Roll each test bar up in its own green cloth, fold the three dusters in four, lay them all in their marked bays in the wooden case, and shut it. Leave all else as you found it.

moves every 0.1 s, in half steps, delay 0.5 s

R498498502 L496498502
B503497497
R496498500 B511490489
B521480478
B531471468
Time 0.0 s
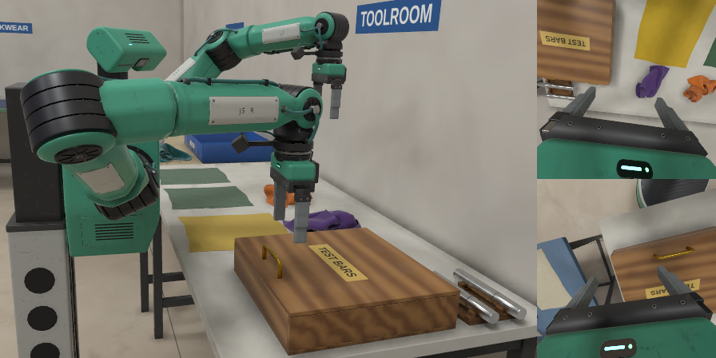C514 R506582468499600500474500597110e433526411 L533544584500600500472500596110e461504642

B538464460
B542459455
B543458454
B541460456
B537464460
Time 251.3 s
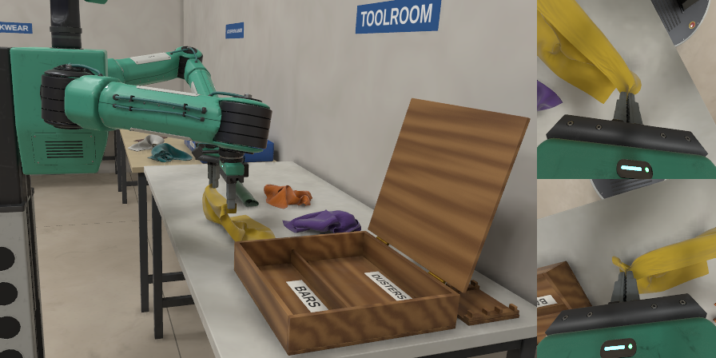C514 R471611588500600501475499597002e483539497 L455611641500600500414500551003e422517720

R488492495 L486492497
R477488492 L478488496
R471484491 L471484495
R467484489 L469484493
R465486489 L467484493
R467488491 L467486493
R469490491 L467490495
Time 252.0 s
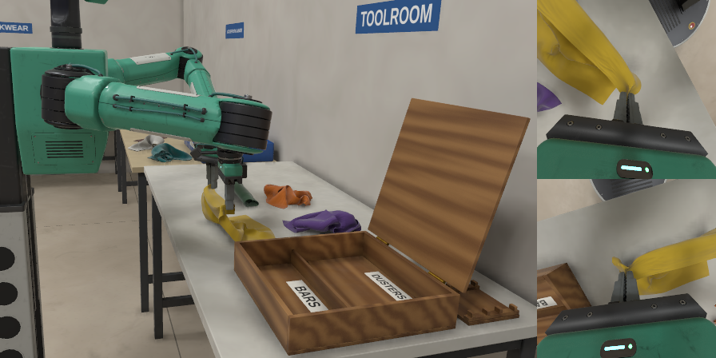C514 R470610588500600501475499597002e482539497 L454611641500600500414500551003e422517720

R467492491 L467494495
R469494491 L469494495
R469494491 L469494493
R471496491 L469496493e502494496
R471498491 L469498495
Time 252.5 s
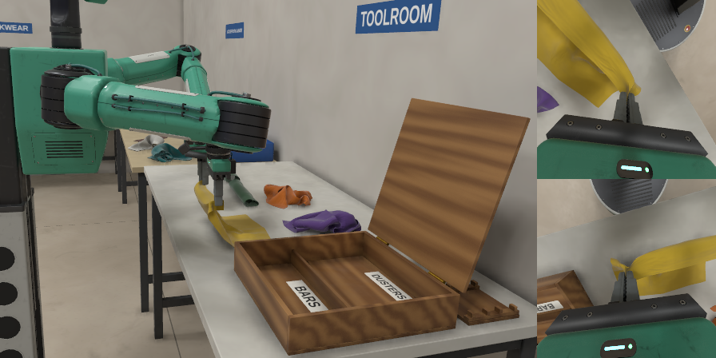C514 R463607586500600501475499597002e482538496 L447608639500600500414500551003e420516721

R473500490e500496504 L471498495
R473500492 L471498495
R473500492 L473500494
R475502492 L476502496
R479502494 L480502496
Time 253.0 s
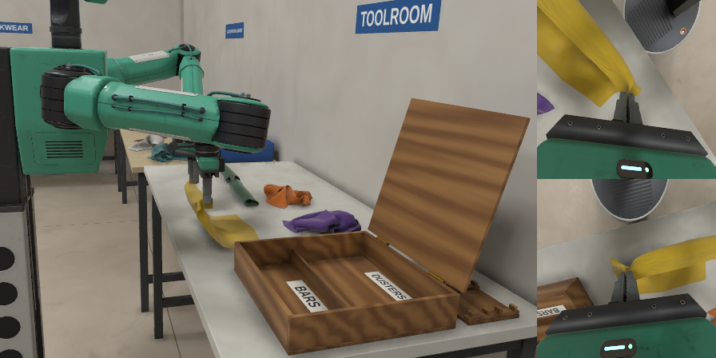C514 R455606584500600501475499597002e482539495 L440607637500600500414500551003e420515721

R484502495 L482502498
L488500499
R496498496
hold
hold
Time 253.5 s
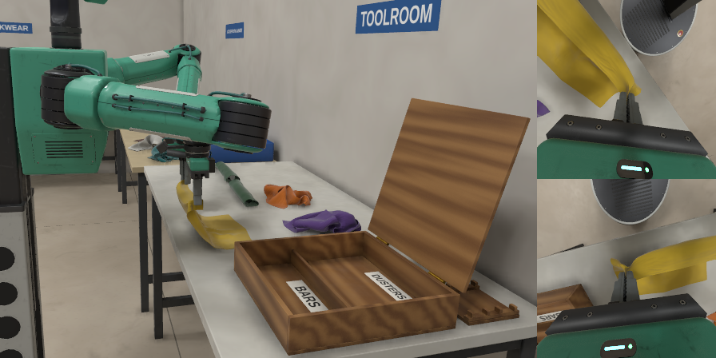C514 R449607582500600501475499597002e482539496 L434607636500600500414500551003e420515720

R496508496 L492508499
R492520497 L486520497
R492526497 L484526497
R494524497 L486524497
R500520498 L494520501
R508516499498498498500 L502516502500498500500
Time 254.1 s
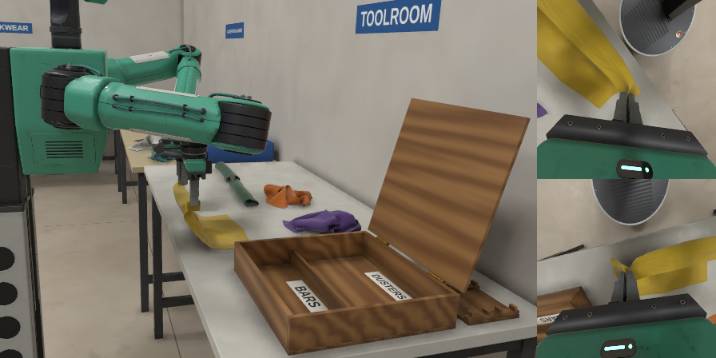C514 R448607582500600501475499597002e482540496 L432608635500600500414500551003e421516720

R516514501 L510514505
R522512502500498500500 L517512507502498500500e504500498
R528510503500498500500 L521510508502496500500
R532508503500498500500 L527508508
R537508507500496500500 L531508509500498500500
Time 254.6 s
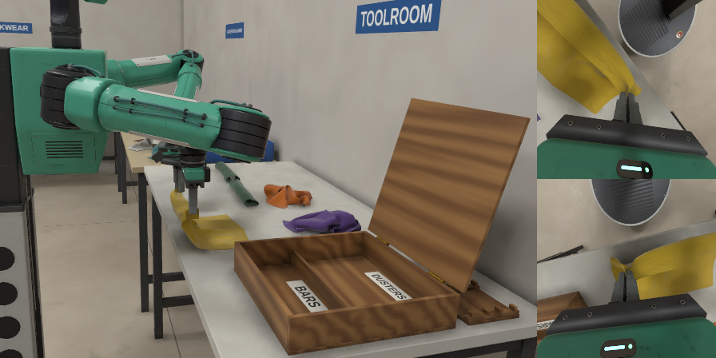C514 R447613582500600501475499597002e482544497 L430614635500600500414500551003e423520719

R541508508e500494504 L535508513500496500500
R543508508498498498500e503494506 L537508513
R543510508498498498500e503498506 L537510513500498500500
R543512508500496498500e502498504 L535512511502496500500
R541514506500496498500 L535514511502496500500
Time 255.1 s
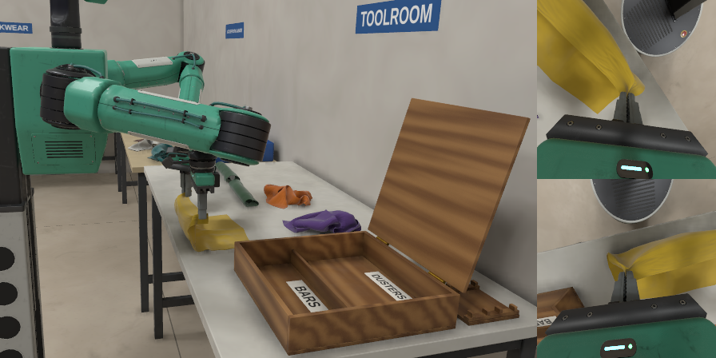C514 R454617583500600500472499596002e482545496 L436617636500600500412500548003e423522719

R541516506500496500500 L533516511500496500500
R539518507 L531516511500496500500
R537518507498498498500 L529516511
R533518505498498498500 L527518510502498500500
R526518504 L523520508
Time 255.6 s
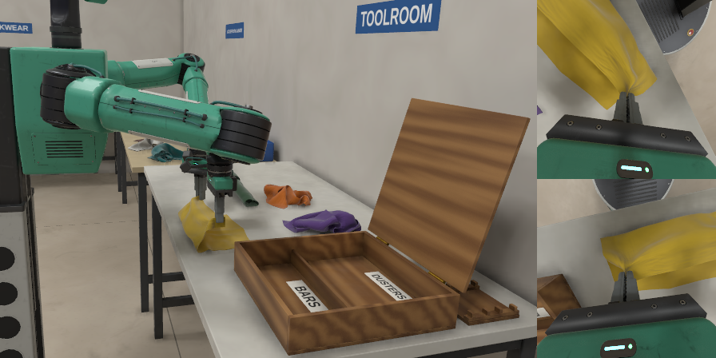C514 R465620586500600500469500595002e482544497 L447621639500600500411500546003e423523719

R522518502 L517520509e509506491
R518516500 L513516507
R514514499 L510512505
R508508497 L504508504
hold
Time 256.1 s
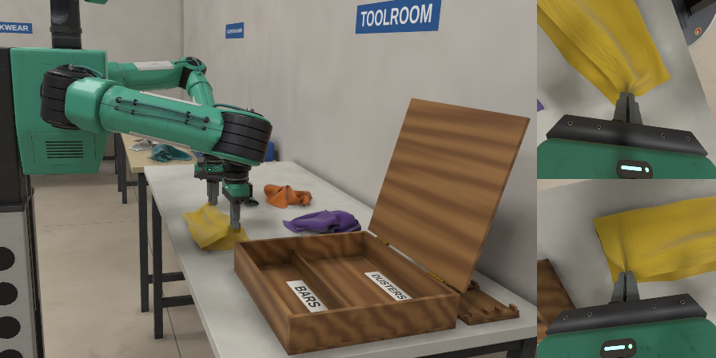C514 R475625589500600500467500594002e483546499 L456625641500600499410501543003e425527718

hold
hold
hold
hold
hold
